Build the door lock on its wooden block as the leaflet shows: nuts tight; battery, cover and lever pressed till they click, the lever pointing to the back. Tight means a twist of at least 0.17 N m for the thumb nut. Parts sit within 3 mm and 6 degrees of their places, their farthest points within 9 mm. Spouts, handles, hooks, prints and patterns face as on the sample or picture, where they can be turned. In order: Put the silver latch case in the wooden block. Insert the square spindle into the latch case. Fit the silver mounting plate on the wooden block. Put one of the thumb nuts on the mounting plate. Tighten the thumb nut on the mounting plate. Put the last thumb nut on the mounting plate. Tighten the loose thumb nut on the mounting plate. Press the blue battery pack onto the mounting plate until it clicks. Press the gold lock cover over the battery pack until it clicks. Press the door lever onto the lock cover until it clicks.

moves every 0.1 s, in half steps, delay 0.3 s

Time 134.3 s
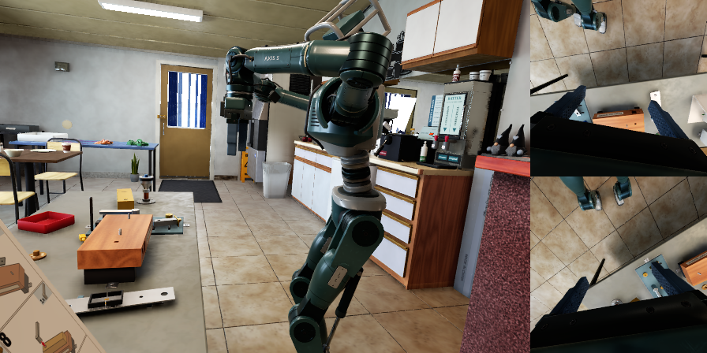C510 R471511541500600500487500401110e496467611 L481520449499600499487499401110e542469407

hold
B501501503
B503502509
B507505519
B511507529
B514510538
B517512546
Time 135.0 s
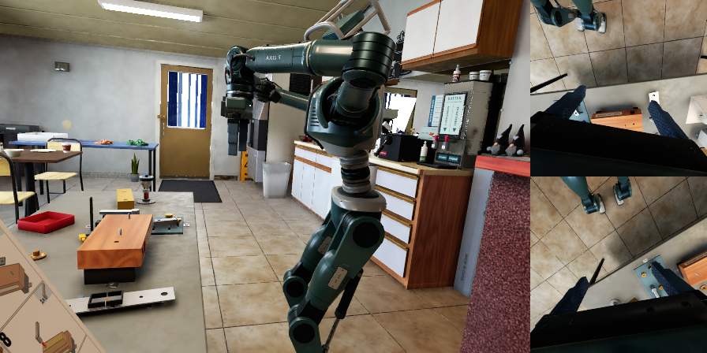C510 R470511539500600500489500401110e495467610 L481520447499600499489499401110e543469406

B519514554
B521516561
B523518567
B526520572
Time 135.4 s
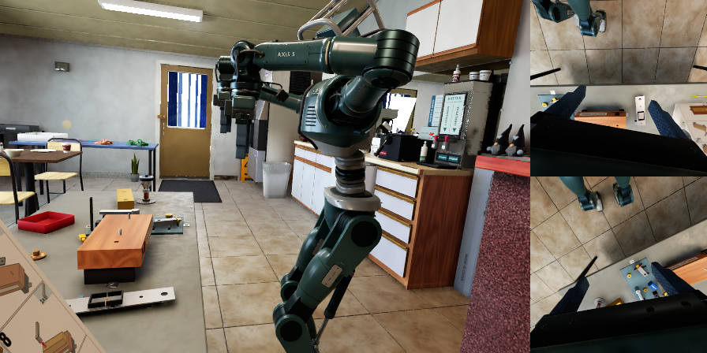C510 R464511522500600500501500400110e481467598 L486520433499600499501499400110e552469400

B527521577
B528521579
B528522582
B529523582
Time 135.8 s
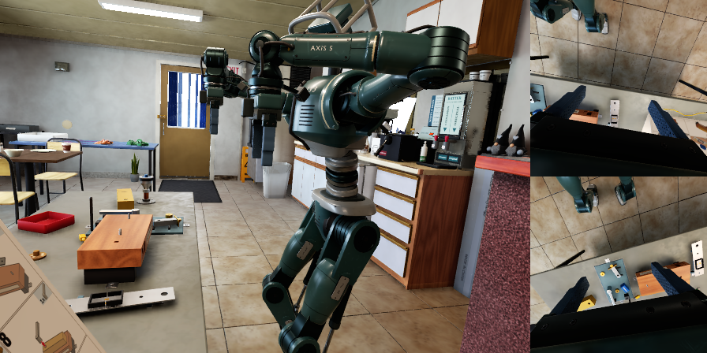C510 R458511493500600500522500402110e460467571 L498520410499600499522499402110e568469391

B528522581
B528521579
B527521577
B526520574
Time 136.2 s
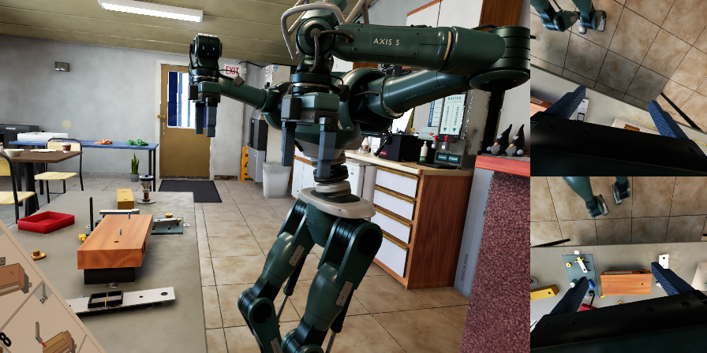C510 R459511457500600500545500411110e442467534 L518520386500600499545500411110e591469386

B524518569
B522517563
B519515555
B517513548
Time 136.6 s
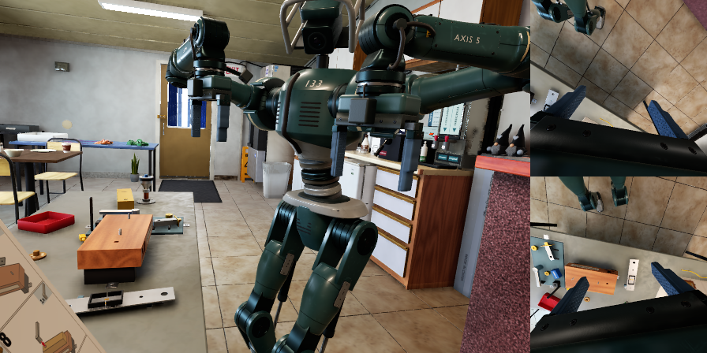C510 R468511425500600500564500423110e434467496 L542520369500600499564500423110e613469385

B514510539
B511507531
B508505521
B504503512
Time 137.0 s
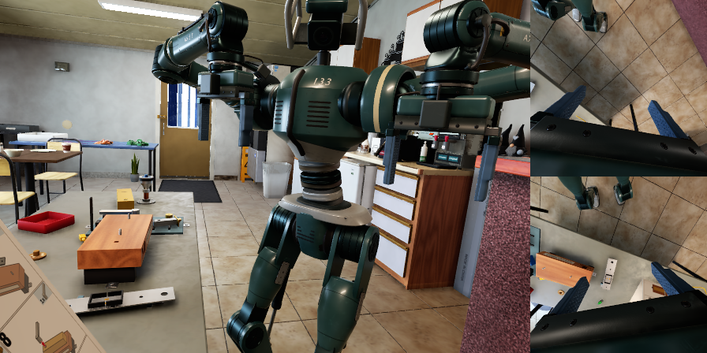C510 R479511404500600500575500434110e434467467 L560520361500600499575500434110e629469388

hold
hold
hold
hold
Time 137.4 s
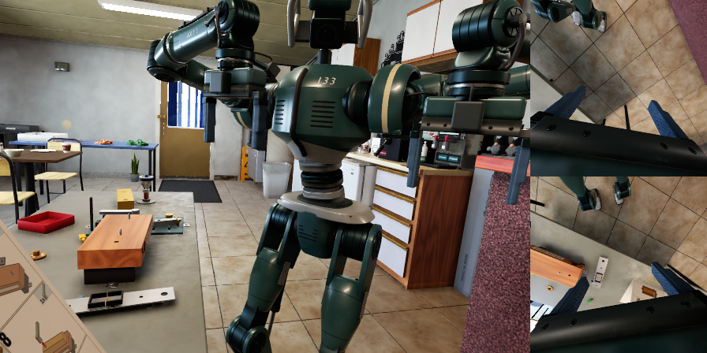C510 R483511397500600500579500439110e435467455 L567520359500600499579500439110e635469390

hold
hold
hold
R492510518500502500460
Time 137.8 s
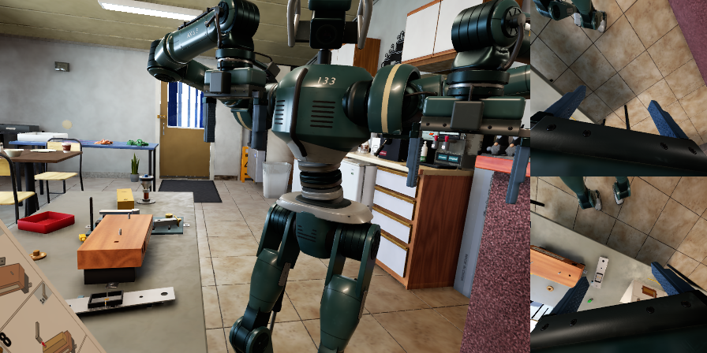C510 R483511398500600500579500438110e435467455 L567520359500600499579499438110e635469391

R483524538500504500460
R468538563500506500460
R460546579500508500460
R458550587500510500461
R458552587500510500500
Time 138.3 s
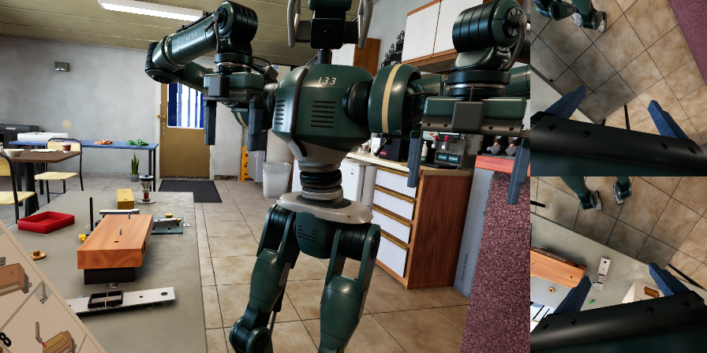C510 R481513402500600500578500437097e432469458 L567520359500600499579499438110e635469390

R458552587502508501500
R459552588503508499500e456522586
R459552588503508499500
R458550585500510500500
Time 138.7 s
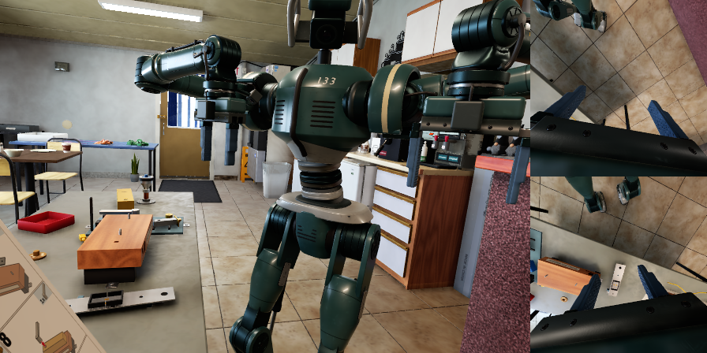C510 R473524419500600499574500432061e420475473 L567520359500600499579499438110e635469390

R458550587500510500500
R458550587502508501500
R458552587502508501500
R459552588502508501500
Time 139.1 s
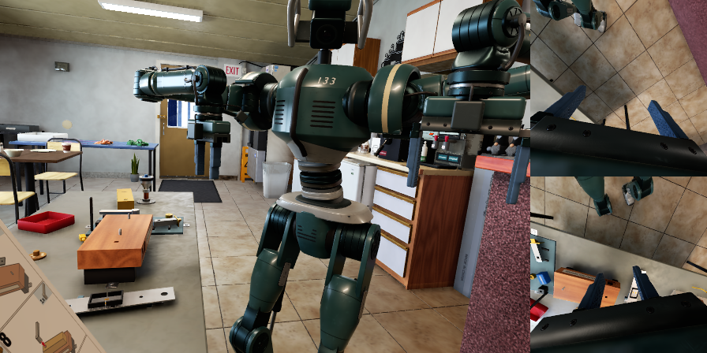C510 R464535438500600499569499428049e412481493 L567520359500600499579500438110e635469390

R459550588500508500500
R458550585500510500500
R458550579502510501500
R472532550
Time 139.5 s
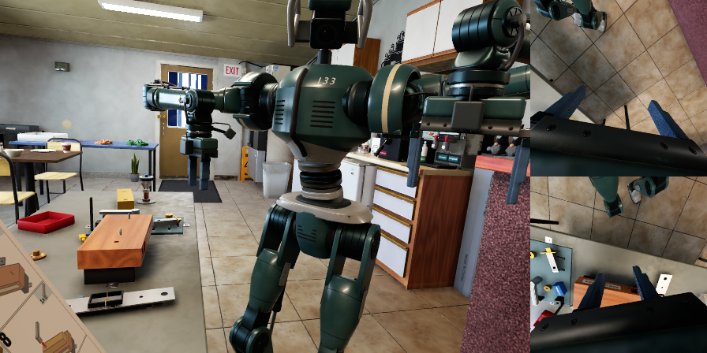C510 R455547457500600500564500424049e410487517 L567520359500600499579500438110e635469390

hold
R498500499
hold
hold
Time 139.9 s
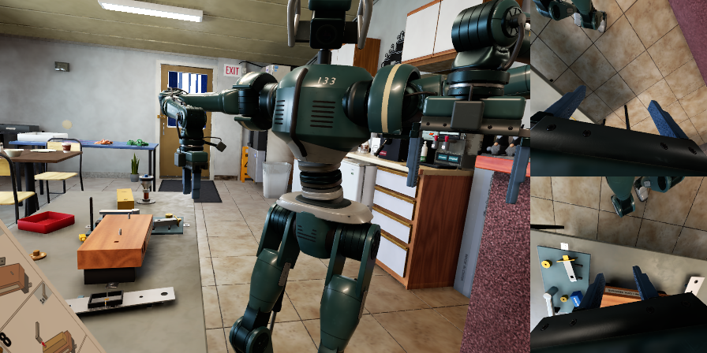C510 R448556473500600500560500420049e415489539 L567520359500600499579499438110e635469390

R490510518500502500500
R479524537500504500500
R470538562500506500500
R466546581500508500500
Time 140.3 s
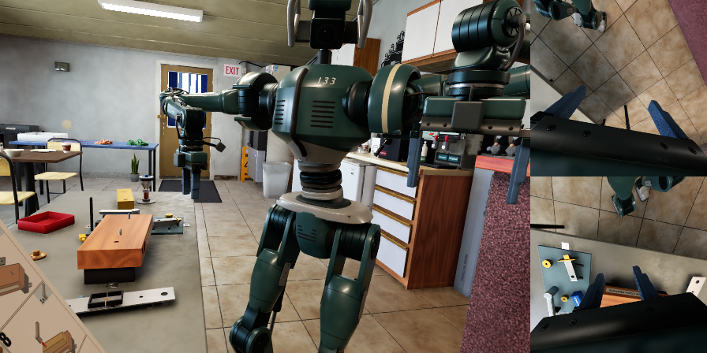C510 R447556473500600500560500420049e415489540 L567520359500600499579499438110e635469390

R463548589500508500500
R461550588500508500500
R460550586499510502500e560480565
R463546578499508502500e555486555
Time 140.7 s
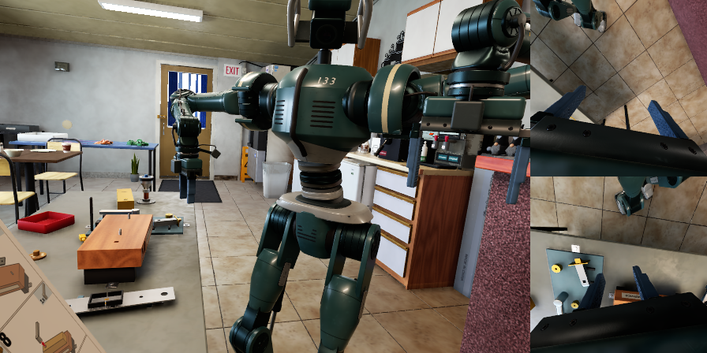C510 R442564485500600500556500417049e424487555 L567520359500600499579499438110e635469390

R471532560500506500500e539488534
R482522540500504500500
R492512518
hold
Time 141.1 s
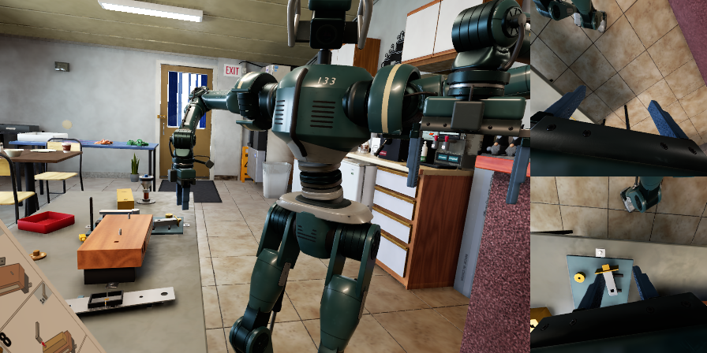C510 R434574503500600500551500414049e437483569 L567520359500600499579499438110e635469390

R499500502
hold
R500502500500500500482
R501516496
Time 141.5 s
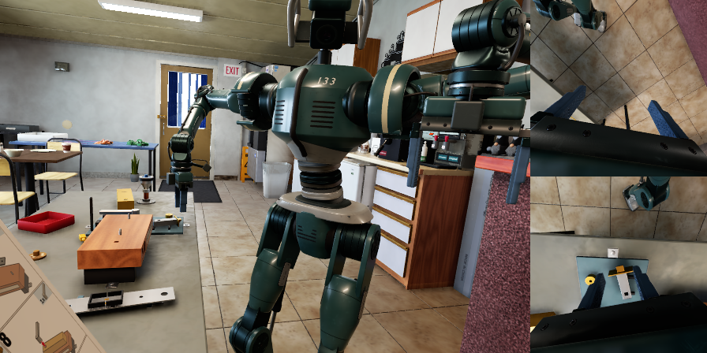C510 R431577509500600500550500413049e440481572 L567520359500600499579499438110e635469390

R501530496499500502500
R499538496
R499538497
R500534500
R499528502
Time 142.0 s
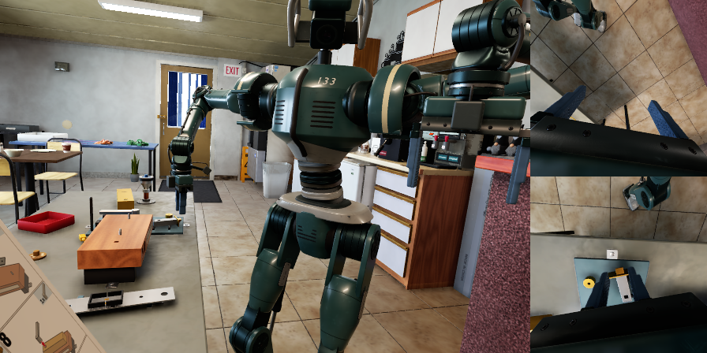C510 R431580508499600499550500413031e438482570 L567520359500600499579499438110e635469390

R500516500
hold
hold
R500500500500500500469
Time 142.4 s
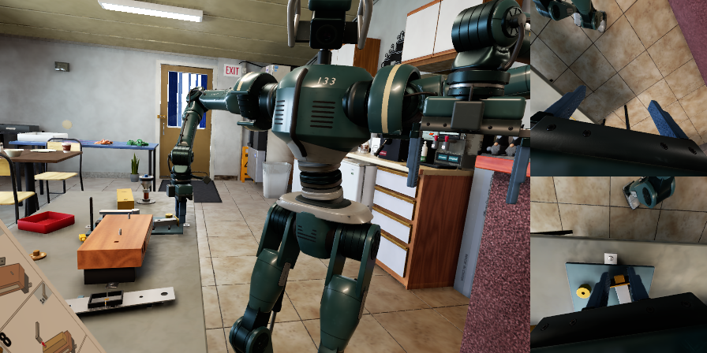C510 R431588508499600499550500413031e433484566 L567520359500600499579499438110e635469390

hold
hold
hold
hold
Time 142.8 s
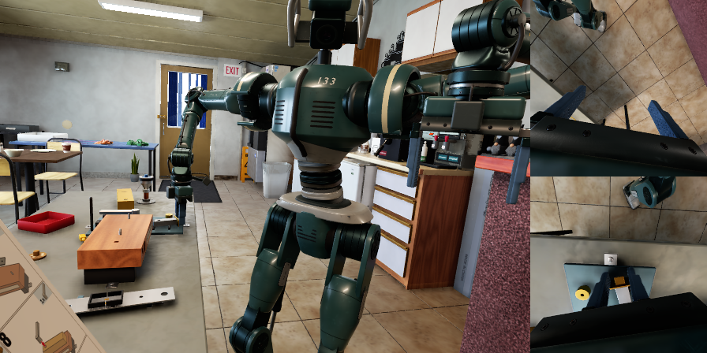C510 R431588508499600499550500413027e432484565 L567520359500600499579499438110e635469390

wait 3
R500480500
R501456498
R501428496500502500500
R505414487e541488535
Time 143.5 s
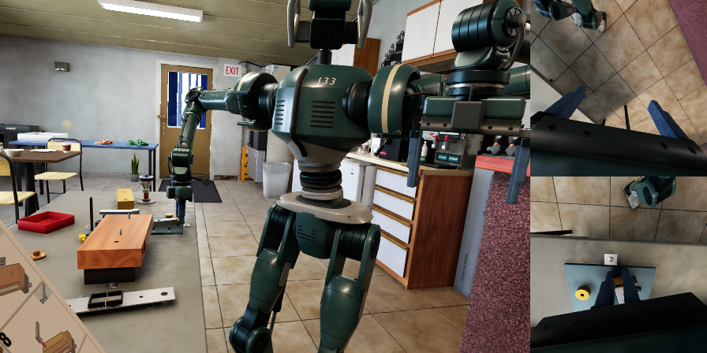C510 R431589508499600499550500413014e432484565 L567520359500600499579499438110e635469390

R510424459500504500500
R516444427500508500500
R526468405500510500500
R532486399500510500500
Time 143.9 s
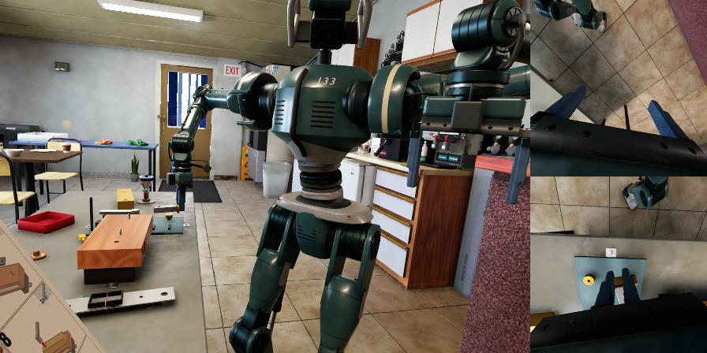C510 R432575507499600499549500413014e440481571 L567520359500600499579499438110e635469390

R538494401501510498500
R537496403500510500500
R539496404500510500500e440522378
R537496403498510499500e454514376
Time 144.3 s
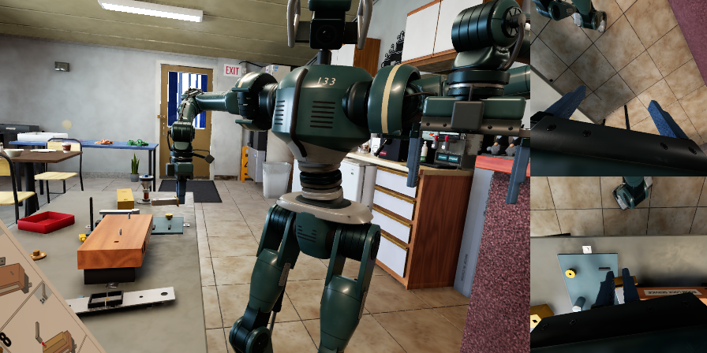C510 R437567489499600500543500410014e427486559 L567520359500600499579499439110e635469391

R536496402498510499500
R534496402500510500500
R534496400500510500500
R536498402498510499500
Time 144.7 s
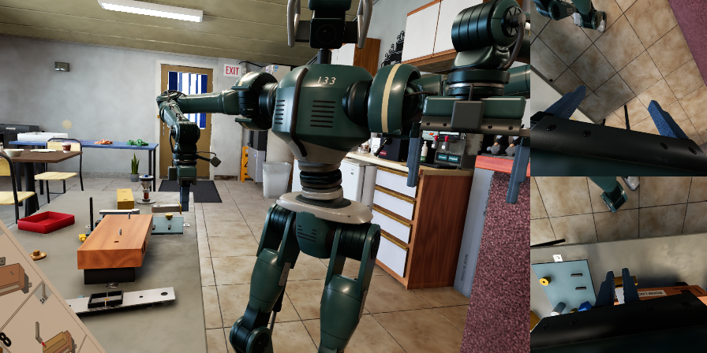C510 R444566468499600500536500407014e413491533 L567520359500600499579499438110e635469390

R534496408498510499500e508510397
R529496415498510499500e513502405
R520496435500508500500
R515498456
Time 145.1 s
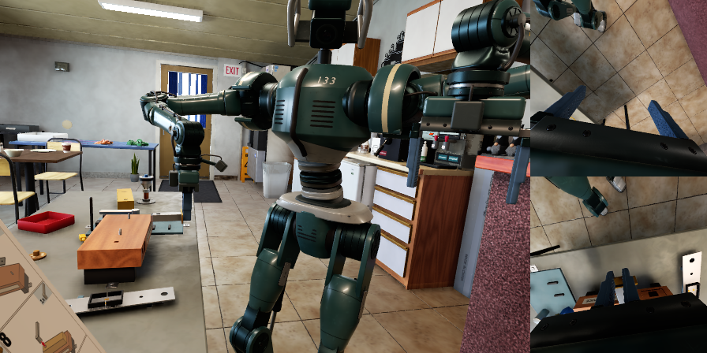C510 R451565446499600500529500404014e410495507 L567520359500600499579499438110e635469390

R507500479
R502500494
hold
hold
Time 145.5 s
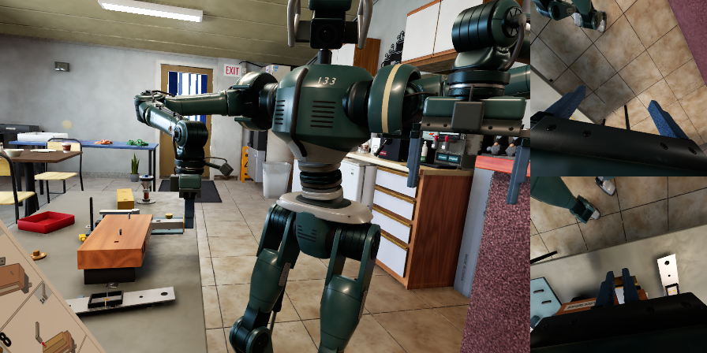C510 R456564432500600500523501403014e412496491 L567520359500600499579499438110e635469390

hold
R499520502
R499540502
R499552502
R498554499
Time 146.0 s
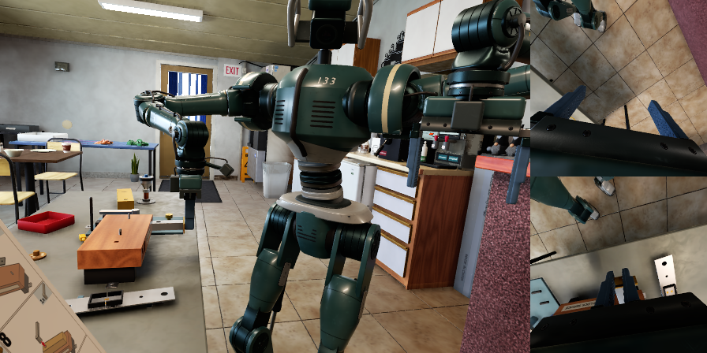C510 R457564431500600500524500403014e413496491 L567520359500600499579499439110e635469390

R496548499
R490536499
R486518497497500501500
R482504496
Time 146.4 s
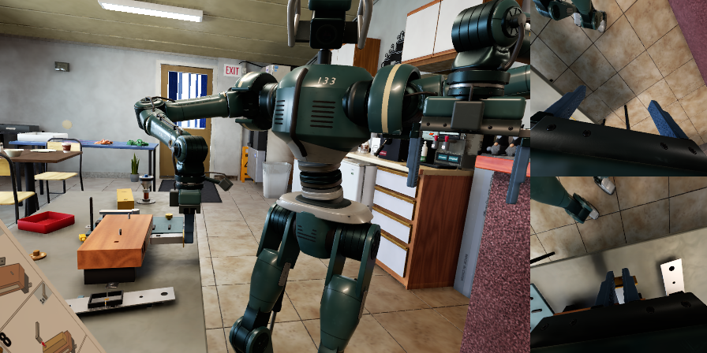C510 R456574431500600500523500403014e414501490 L567520359500600499579499438110e635469390

R482498496
R481498494
R481500494
R480500495
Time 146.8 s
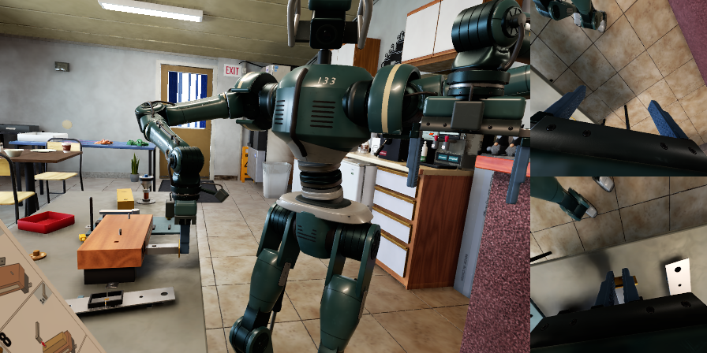C510 R454579431499600499523500403014e414503491 L567520359500600499579499438110e635469390

R475498493
R467498491
R463500490e497488503
R463500491
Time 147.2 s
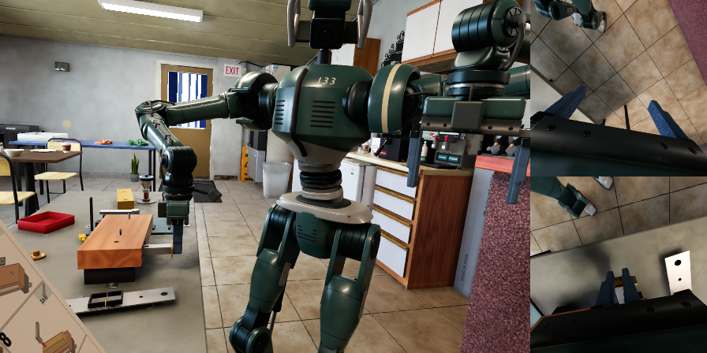C510 R450579430499600499524500403014e414503492 L567520359500600499579499438110e635469390

R465500492
R467500491
R471498492
R477498494
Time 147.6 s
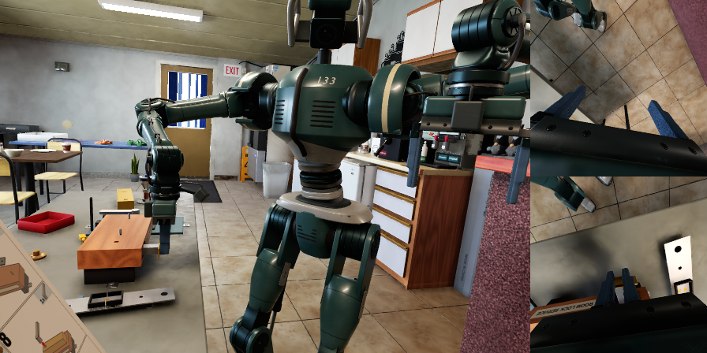C510 R442579428499600499523500403014e413501493 L567520359500600499579499439110e635469390

R482500496
R486500497
hold
hold
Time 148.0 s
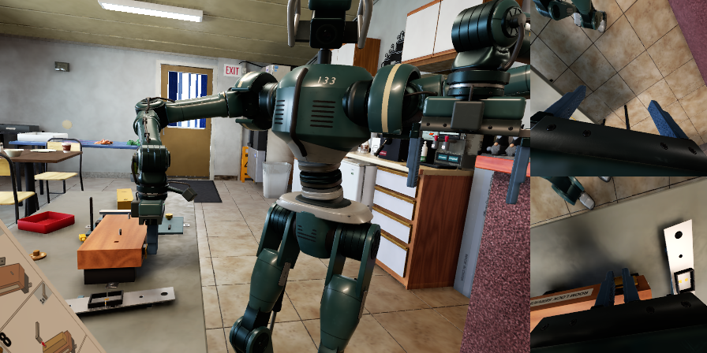C510 R436579426500600499524500403014e413500494 L567520359500600499579499438110e635469390

R498500499502500501514
hold
R498500499
hold
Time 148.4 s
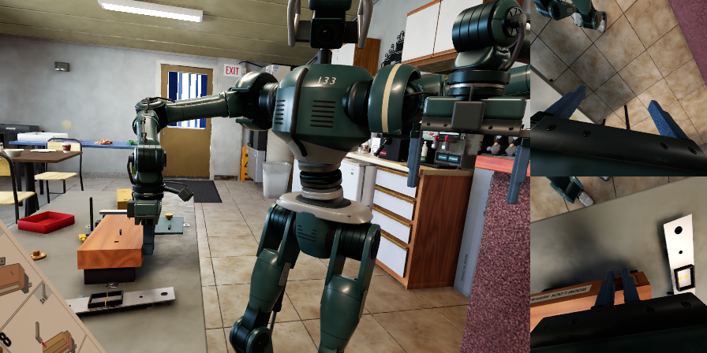C510 R435579426500600499523499403014e413500494 L567520359500600499579499438110e635469390

hold
R504500501
R508496503
R508478503
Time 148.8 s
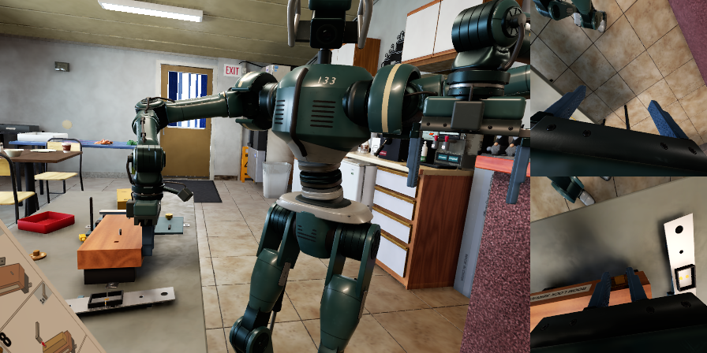C510 R434579426500600500523500403028e413500494 L567520359500600499579499438110e635469390

R501458503
R489448509500498500500
R476450519500494500500
R461462535500490500500
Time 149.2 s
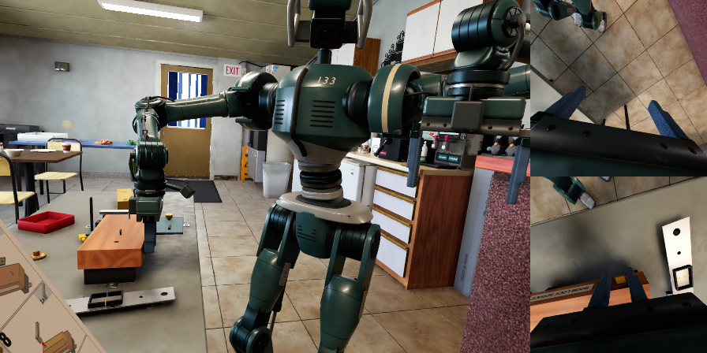C510 R435576426499600500523500403028e412500494 L567520359500600499579499438110e635469390

R448478546500488500514
R434484556500486500500e492480571
R424486563500482500500e496478575
R419488570500480500500e501484578
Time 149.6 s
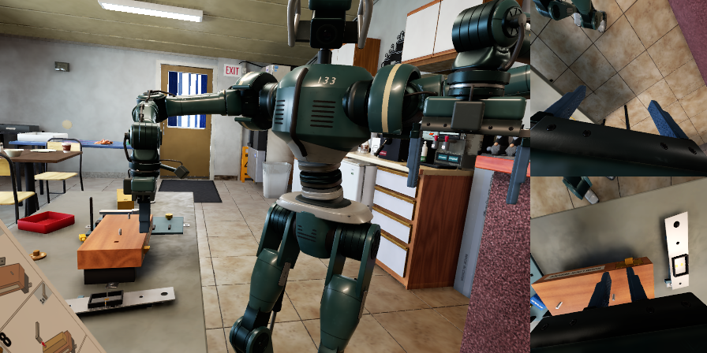C510 R429567432499600500529500404028e411495501 L567520359500600499579499438110e635469390

R418488571501480498500e505486578
R414488572500480500500
R414488572500480500500
R417488571502480501500
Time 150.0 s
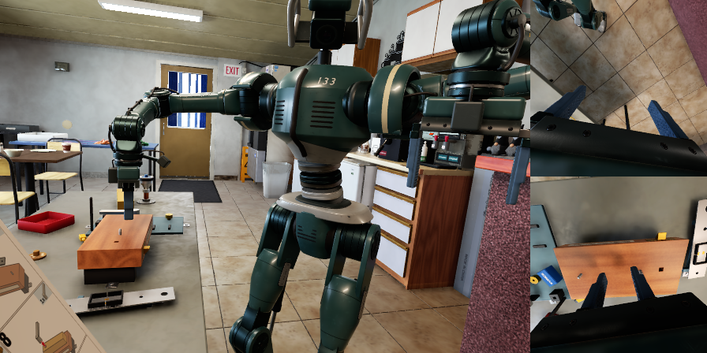C510 R413564446499600499541500409042e410491517 L567520359500600499579499438110e635469390

R417488571502480501500
R415488570500480500500
R417488571500480500500
R419490570502480501500
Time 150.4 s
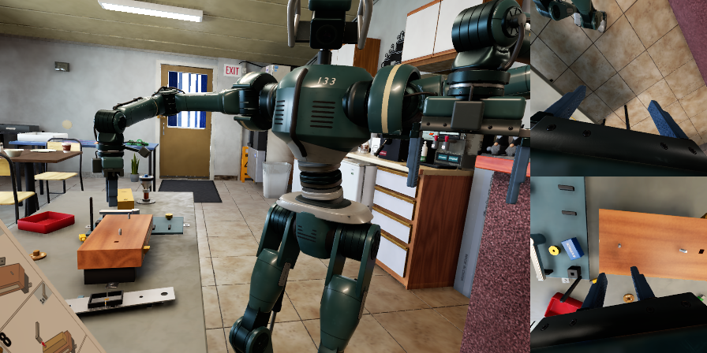C510 R395561462500600499554500416042e413489532 L567520359500600499579499439110e635469390

R425490563500482500500
R443492548499486502500
R461494533501490503500
R480496516
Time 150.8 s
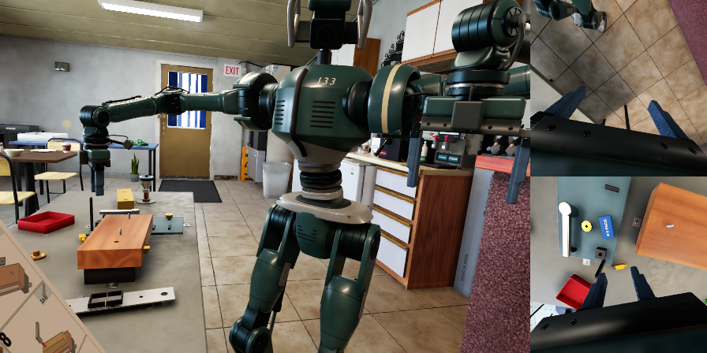C510 R378559477500600499566499424042e415488540 L567520359500600499579499438110e635469390

hold
R500500500500500500500
hold
hold
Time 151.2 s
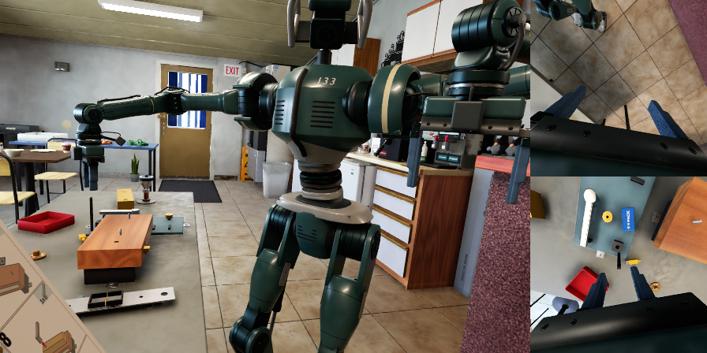C510 R370557483500600499570500429042e416488542 L567520359500600499579499438110e635469390

R501506498500508500482
R501514498500516500500
R500520500500524500500
R500524500500530500500
R501530498500524500500e496500492
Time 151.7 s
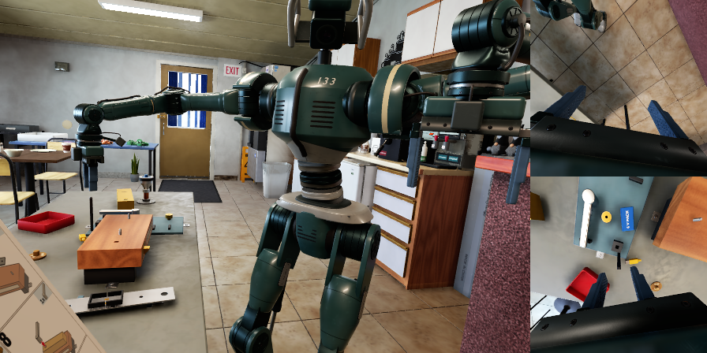C510 R370558483500600499567500426037e416488542 L567520359500600499579499438110e635469390

R501536498500514500500e494498487
R500536500e497504490
R499532502
R499520502
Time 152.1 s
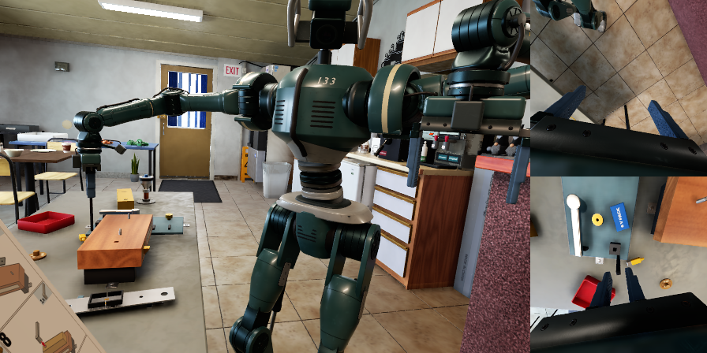C510 R371564483500600500553500415024e416489540 L567520359500600499579499439110e635469390

R500506500
hold
R500500500500500500476
hold
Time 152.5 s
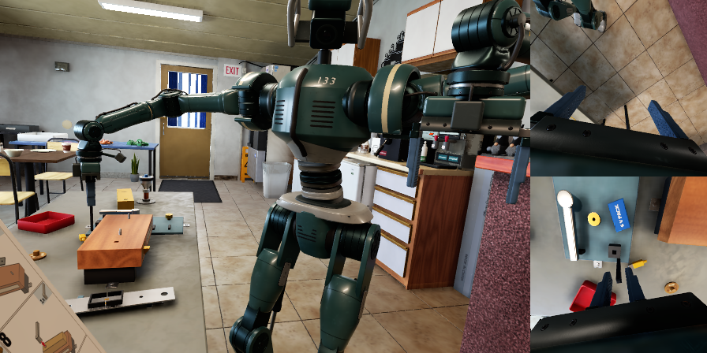C510 R370570483500600500552500414024e415490539 L567520359500600499579499438110e635469390

R500500500
hold
hold
hold
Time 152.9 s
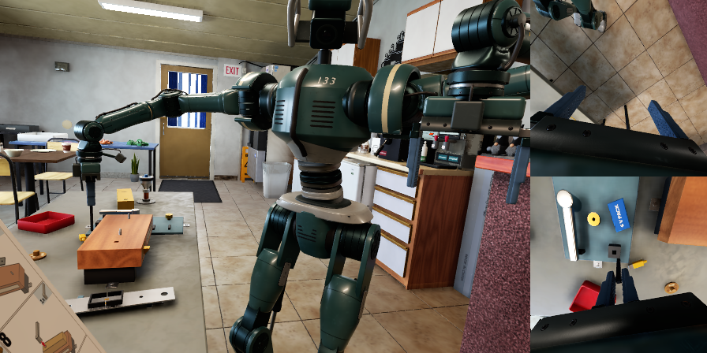C510 R370570483500600500552500414008e415490539 L567520359500600499579499438110e635469390

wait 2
R500478500
R500454500
R500432500
R504418495
R520420473500504500500
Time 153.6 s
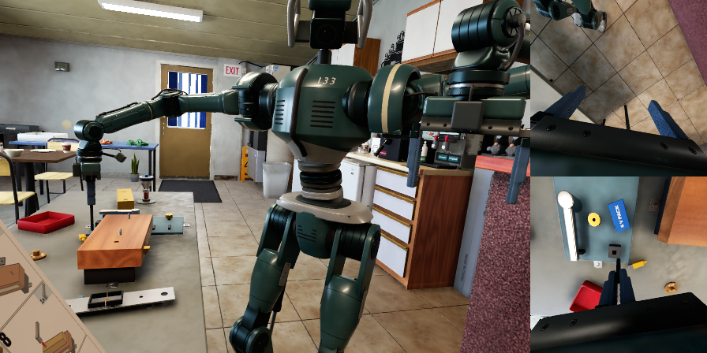C510 R371568483500600500552500415006e415489539 L567520359500600499579499438110e635469390

R541434448500508500500
R556454428501510498500
R564472418501512498500
R566486417500512500500e482492454
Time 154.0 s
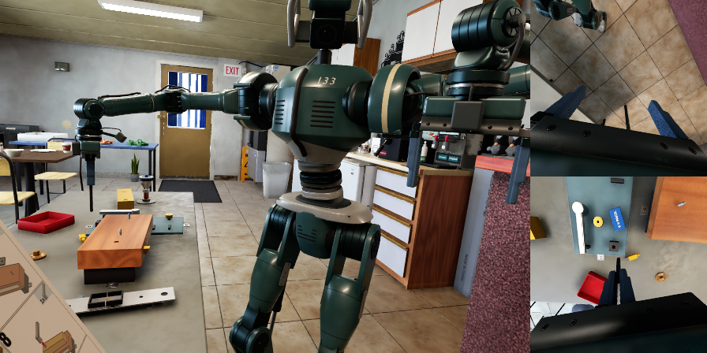C510 R372552481499600499551500414006e416487542 L567520359500600499579499438110e635469390

R569492416500512500500e482492447
R568492413500512500500e485496440
R567494415500512500500e489498435
R568492413498512499500e490494431
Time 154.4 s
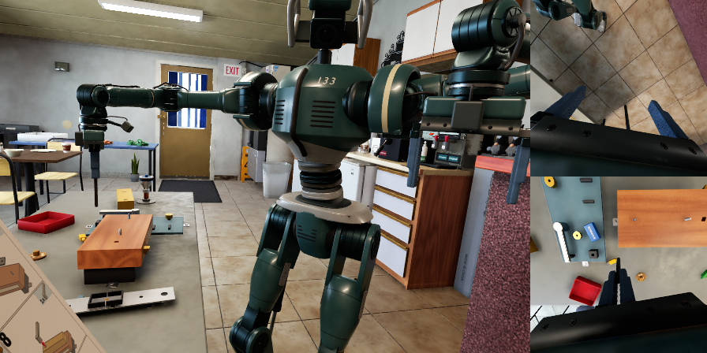C510 R385545464500600500544500410006e413486534 L567520359500600499579499438110e635469390

R567492415498514499500
R567490415500514500500
R566494417501512498500
R563504420499510497500
